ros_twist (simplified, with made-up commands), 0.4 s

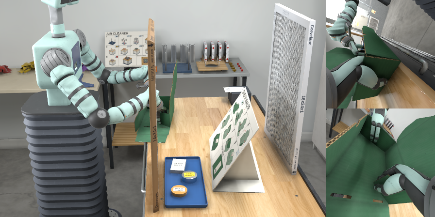R 481 -80 965, 1 0 -100, 56 83 1, 0, tips 15 35 103, 19 46 105, 3 45 102. L 462 123 969, 43 -3 -90, 3 100 -2, 5, tips 11 -30 104, 18 -46 104, 3 -48 104. Base. Camera 481 -1935 1821, 1 92 -39, 100 -1 -2

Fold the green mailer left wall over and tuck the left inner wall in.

right_twist: {linear: {x: -0.002, y: 0.004, z: -0.001}, angular: {x: 0.00, y: 0.00, z: 0.00}}
right_gripper: {position: 0.000}
right_thumb: {thumb_x: 0.002, thumb_y: -0.002, thumb_z: 0.002}
right_index: {index_x: 0.000, index_y: 0.000, index_z: 0.000}
right_middle: {middle_x: 0.000, middle_y: -0.003, middle_z: -0.002}
left_twist: {linear: {x: -0.050, y: 0.001, z: 0.000}, angular: {x: 0.00, y: 0.00, z: 0.23}}
left_gripper: {position: 0.000}
left_thumb: {thumb_x: 0.000, thumb_y: 0.000, thumb_z: 0.000}
left_index: {index_x: 0.000, index_y: 0.000, index_z: 0.000}
left_middle: {middle_x: 0.000, middle_y: 0.000, middle_z: 0.000}
cmd_vel: {linear: {x: 0.000, y: 0.000}, angular: {z: 0.000}}
